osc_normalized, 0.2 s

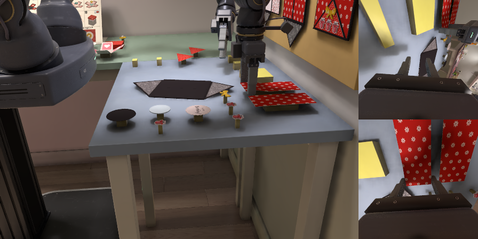R 614 -145 35, 1 0 -100, 0 -100 0, 67. L 586 81 75, -20 -68 -71, -20 -68 71, 40. Camera 399 -920 313, 3 90 -43, 100 -6 -4

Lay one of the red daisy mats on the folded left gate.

[-0.007, -0.002, 0.008, 0.000, 0.003, 0.000, -0.06, 0.000, 0.000, 0.000, 0.000, 0.000, 0.000, 0.27]
